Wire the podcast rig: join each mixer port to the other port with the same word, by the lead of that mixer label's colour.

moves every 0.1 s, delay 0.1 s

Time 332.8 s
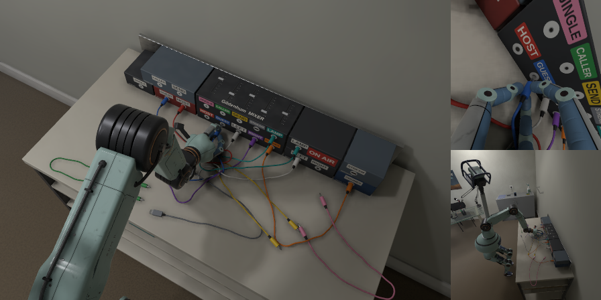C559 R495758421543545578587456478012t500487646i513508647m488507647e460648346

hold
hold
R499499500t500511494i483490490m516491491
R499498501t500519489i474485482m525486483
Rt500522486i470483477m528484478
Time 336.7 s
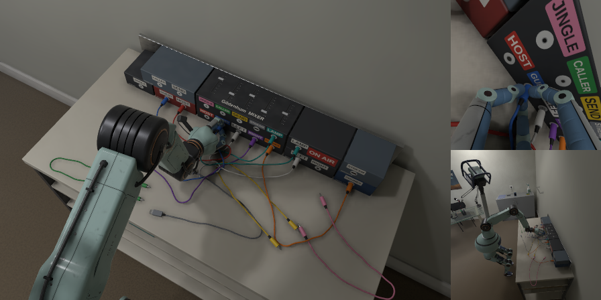C559 R497757427543545578587456477009t500489644i506509645m484502647e460649346

Rt500489503i513503503m497507501
Rt500495501i507501502m499506500
Rt500499500m500505500
Rt500502500i504500502m500504500
hold
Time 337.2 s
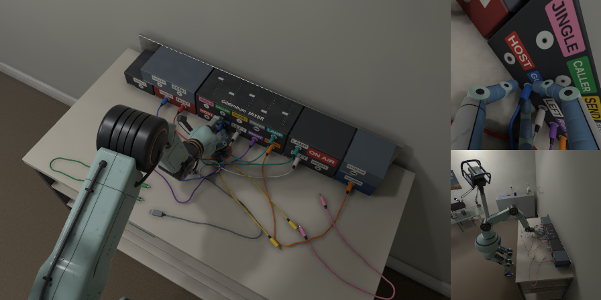C559 R496757427543545578587456478025t500478647i516510646m482511646e460649346

Rt500501500
Ri505500501m499500500
hold
Rm499499500
R499497498i505501502m500498500
R497492496
R495485492500498500500
R493479490500496500500t500501500i498500499
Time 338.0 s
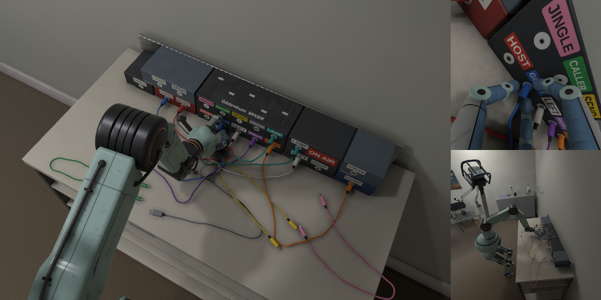C559 R496755426543545578587456478027t500480647i520510647m482511647e459647346

R492478490499491500500i497500499m501499500
R490482493498487500500i497500499
R487488495498484501500
R484494497498481501500t500499500
R482498498498481501500
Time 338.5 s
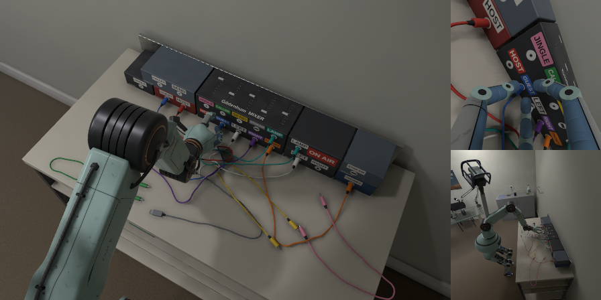C559 R490746422528547584590456495024t500481647i518511647m483510647e461636339

R480499498499481500500
R479500499499480500500
R479500499498480501500
R480500499498481501500
R480499499498481500500
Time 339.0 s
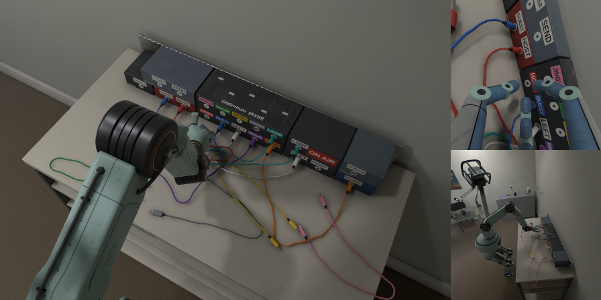C559 R478745420497550586585456529025t500480647i518511647m483510647e466634336

R479500499498480500500
R480500500498480500500
R480500500498481500500
R479500499499481499500
R479500499499481499500
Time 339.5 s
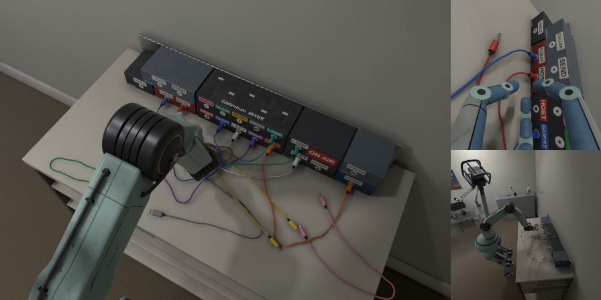C559 R467745420468553578570458558025t500480647i518511647m483510647e468635336

R479500499498480500500
R479500500498480500500
R480502500498482499500
R483507499499484499500
R487511500499487499500
